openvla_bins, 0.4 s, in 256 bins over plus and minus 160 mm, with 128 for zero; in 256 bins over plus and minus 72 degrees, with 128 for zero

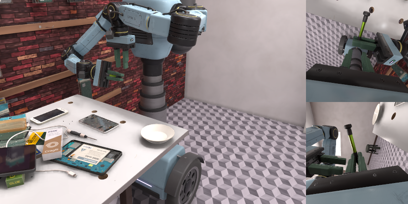R -135 -102 1023, 84 20 -50, -18 98 9, 8. L -128 -153 1030, 1 92 40, -84 -21 50, 28. Camera 427, 0 -92 -39

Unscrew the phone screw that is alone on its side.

128 128 128 154 135 113 0 132 133 137 128 128 128 65
